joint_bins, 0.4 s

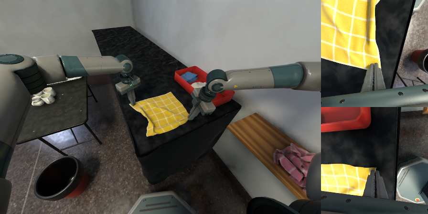R joints 101 52 -110 124 -95 65 -28, 524 -218 20, 12 17 -98, -97 -17 -15, 3. L joints 96 23 -106 84 97 -77 -81, 677 111 14, 0 0 -100, -65 76 0, 1. Torso joints 548. Base. Head -6 46. Camera 135 -9 525, 69 -7 -72, -10 -100 0

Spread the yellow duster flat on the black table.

128 128 128 128 128 128 128 0 139 129 135 129 136 115 127 12 128 128 128 128 128 128
